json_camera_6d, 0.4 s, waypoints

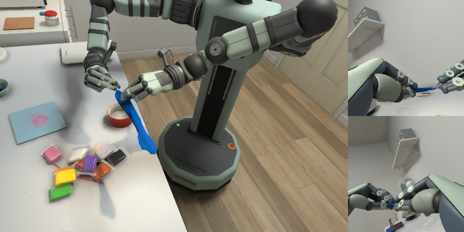R -155 -79 597, 80 48 -35, -46 13 -88, 0, tips 12 33 106, 21 41 105, 7 42 107, -8 37 47. L -118 -47 561, -84 50 21, 21 -5 98, 0, tips 8 -32 105, 19 -36 103, 7 -46 107, -8 -36 47. Camera 623, 11 -70 -70
{"right": {"position": [-0.155, -0.079, 0.597], "rotation": [0.378, -0.865, -0.329, -0.463, 0.131, -0.877], "gripper": 0.000, "thumb": [0.012, 0.033, 0.106], "index": [0.021, 0.041, 0.105], "middle": [0.007, 0.042, 0.107], "ring": [-0.008, 0.037, 0.047]}, "left": {"position": [-0.118, -0.047, 0.561], "rotation": [-0.503, -0.862, 0.064, 0.214, -0.052, 0.975], "gripper": 0.000, "thumb": [0.008, -0.032, 0.105], "index": [0.019, -0.036, 0.103], "middle": [0.007, -0.046, 0.107], "ring": [-0.008, -0.036, 0.047]}}

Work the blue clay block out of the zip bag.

{"right": {"position": [-0.157, -0.078, 0.596], "rotation": [0.223, -0.784, -0.579, -0.554, 0.387, -0.737], "gripper": 0.000, "thumb": [0.015, 0.056, 0.098], "index": [0.018, 0.033, 0.102], "middle": [0.004, 0.031, 0.101], "ring": [-0.008, 0.037, 0.046]}, "left": {"position": [-0.118, -0.045, 0.560], "rotation": [-0.507, -0.859, 0.066, 0.213, -0.051, 0.976], "gripper": 0.000, "thumb": [0.016, -0.060, 0.092], "index": [0.015, -0.027, 0.099], "middle": [0.004, -0.030, 0.098], "ring": [-0.008, -0.035, 0.048]}}
